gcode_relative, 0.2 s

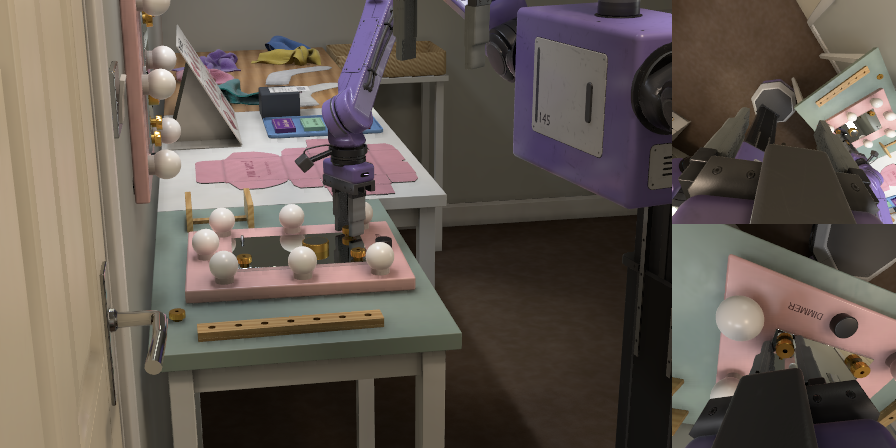R 332 -395 49, 0 0 -100, -29 96 0, 32. L 420 179 454, 0 0 -100, 46 -89 0, 94. Base. Camera 968 1364 662, -31 -90 -31, -94 33 -2

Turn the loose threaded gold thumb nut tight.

T1 G91 G1 X0.0 Y0.0 Z0.0 A0.0 B0.0 C-22.8 S2.5
